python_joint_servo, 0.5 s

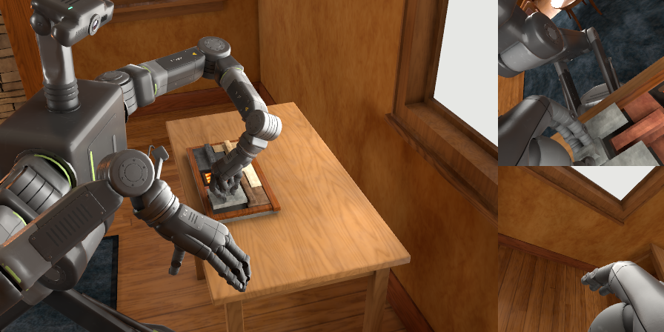R joints 134 79 -101 133 -97 83 -126, 409 -297 296, 0 -1 -100, 100 0 0, 96, tips 15 -12 123, 21 106 124, 4 106 125, -13 107 122, -28 104 102. L joints 97 58 -108 114 -61 83 73, 324 236 73, 0 2 -100, 92 39 1, 10, tips 15 -35 123, 23 -60 125, 6 -60 124, -10 -43 55, -22 -42 50. Torso joints 242. Base. Camera 602 -919 910, -15 83 -54, 99 15 -4
right.servo_j([2.341, 1.380, -1.756, 2.314, -1.687, 1.450, -2.204])
right.gripper.move(0.096)
right.move_thumb(0.015, -0.012, 0.123)
right.move_index(0.021, 0.106, 0.124)
right.move_middle(0.004, 0.106, 0.125)
right.move_ring(-0.013, 0.107, 0.122)
right.move_little(-0.028, 0.104, 0.102)
left.servo_j([1.686, 1.013, -1.885, 1.985, -1.067, 1.457, 1.269])
left.gripper.move(0.010)
left.move_thumb(0.015, -0.035, 0.123)
left.move_index(0.023, -0.060, 0.125)
left.move_middle(0.006, -0.060, 0.124)
left.move_ring(-0.010, -0.043, 0.055)
left.move_little(-0.022, -0.042, 0.050)
torso.move(0.242)
base.move(0.000, 0.000, 0.000)

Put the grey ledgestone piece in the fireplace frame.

right.servo_j([2.341, 1.381, -1.756, 2.315, -1.687, 1.450, -2.204])
left.servo_j([1.666, 0.970, -1.900, 1.950, -1.075, 1.478, 1.262])
left.gripper.move(0.000)
left.move_thumb(0.018, -0.059, 0.113)
left.move_index(0.022, -0.047, 0.120)
left.move_middle(0.006, -0.049, 0.119)
left.move_ring(-0.010, -0.042, 0.056)
